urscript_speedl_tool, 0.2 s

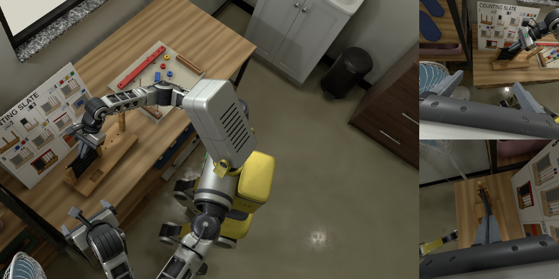R -236 1246 529, -27 86 -43, -84 0 54, 4. L -161 1046 253, -41 77 49, 77 0 64, 110. Base. Camera 2232, 17 88 44, 98 -18 0

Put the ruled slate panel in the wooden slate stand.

speedl(in_tool([-0.017, 0.002, 0.028, 0.00, 0.00, 0.00]), a=5) # right
rq_move(255) # right
speedl(in_tool([0.000, 0.000, 0.000, 0.00, 0.00, 0.00]), a=5) # left
rq_move(0) # left
set_base([0.000, 0.000, 0.00])
